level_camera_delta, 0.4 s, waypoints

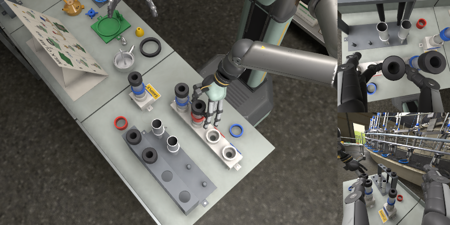R -172 857 714, 3 7 -100, -98 -21 -5, 126, tips 0 -75 145, 23 74 147, 0 74 147, -23 74 147. L 49 1056 447, -45 86 -24, -48 -1 88, 41, tips 0 30 144, 23 -78 145, 0 -29 146, -23 -84 142. Base. Camera 1256, -5 93 37, 100 6 0

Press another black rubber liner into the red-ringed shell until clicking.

R499501499 L504520500500500498485t500462483i500500500m500553468r500505502 B500500500
